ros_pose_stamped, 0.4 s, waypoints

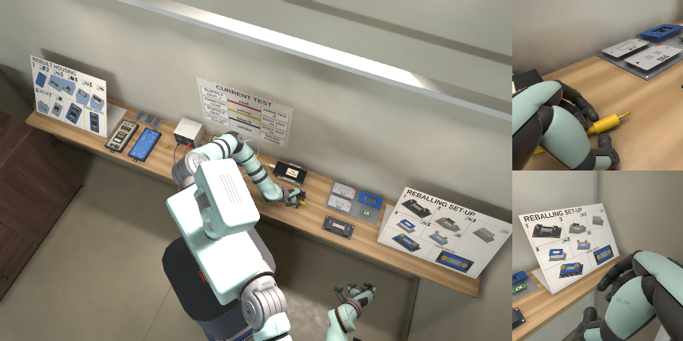R 344 -326 264, 39 57 -72, 86 -51 5, 14, tips 14 21 90, 14 58 92, 6 36 63. L 443 102 -5, 22 -55 -81, -93 -38 0, 11, tips 15 -23 90, 14 -56 91, 5 -37 62. Base. Camera -114 -357 1592, 26 39 -88, 85 -53 1
right_pose: {position: {x: 0.3444, y: -0.3258, z: 0.2640}, orientation: {x: -0.802, y: -0.466, z: -0.335, w: 0.162}}
right_gripper: {position: 0.0137}
right_thumb: {thumb_x: 0.0139, thumb_y: 0.0207, thumb_z: 0.0902}
right_index: {index_x: 0.0142, index_y: 0.0579, index_z: 0.0915}
right_middle: {middle_x: 0.0056, middle_y: 0.0361, middle_z: 0.0625}
left_pose: {position: {x: 0.4428, y: 0.1025, z: -0.0048}, orientation: {x: 0.789, y: -0.531, z: 0.257, w: 0.175}}
left_gripper: {position: 0.0106}
left_thumb: {thumb_x: 0.0147, thumb_y: -0.0230, thumb_z: 0.0901}
left_index: {index_x: 0.0145, index_y: -0.0559, index_z: 0.0909}
left_middle: {middle_x: 0.0054, middle_y: -0.0367, middle_z: 0.0620}
base: {forward: 0.0000, left: 0.0000, turn_left: 0.000}

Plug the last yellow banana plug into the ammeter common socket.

right_pose: {position: {x: 0.3451, y: -0.3257, z: 0.2638}, orientation: {x: -0.802, y: -0.467, z: -0.335, w: 0.161}}
right_gripper: {position: 0.0141}
right_thumb: {thumb_x: 0.0139, thumb_y: 0.0208, thumb_z: 0.0901}
right_index: {index_x: 0.0144, index_y: 0.0578, index_z: 0.0921}
right_middle: {middle_x: 0.0056, middle_y: 0.0361, middle_z: 0.0626}
left_pose: {position: {x: 0.4426, y: 0.1024, z: -0.0070}, orientation: {x: 0.789, y: -0.530, z: 0.256, w: 0.175}}
left_gripper: {position: 0.0118}
left_thumb: {thumb_x: 0.0143, thumb_y: -0.0227, thumb_z: 0.0908}
left_index: {index_x: 0.0139, index_y: -0.0563, index_z: 0.0916}
left_middle: {middle_x: 0.0054, middle_y: -0.0367, middle_z: 0.0630}
base: {forward: 0.0001, left: 0.0001, turn_left: -0.001}
